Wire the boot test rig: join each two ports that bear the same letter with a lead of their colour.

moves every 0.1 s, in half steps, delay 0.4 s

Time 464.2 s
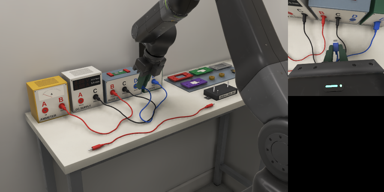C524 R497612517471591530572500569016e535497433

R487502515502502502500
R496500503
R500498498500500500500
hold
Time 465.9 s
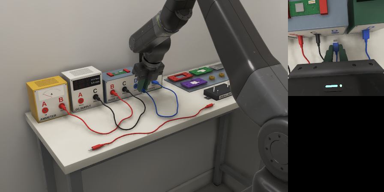C524 R497622534476591535582500557016e531510444

R495498507
R495500507
R493498507
R493496506
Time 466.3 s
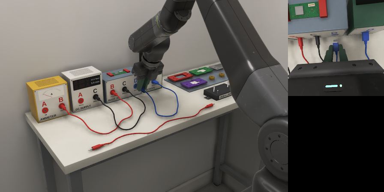C524 R496622536476591534582500557016e530511445

R495498505
R495498507
R495498507
R495496507
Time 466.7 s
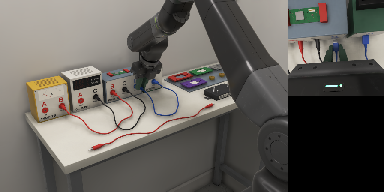C524 R495622538476591534582500557016e530512446

R494496509
R492498512
R491498514
R491498514
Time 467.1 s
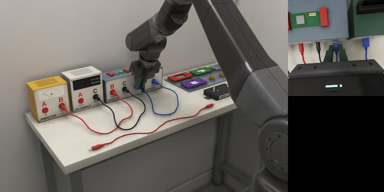C524 R494622539476591534582500557016e529514447

R491498514
R489498515
hold
hold
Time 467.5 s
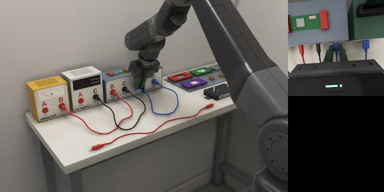C524 R493622540477591533582500557016e529515448

R497498505
R502498498
R503498495
hold
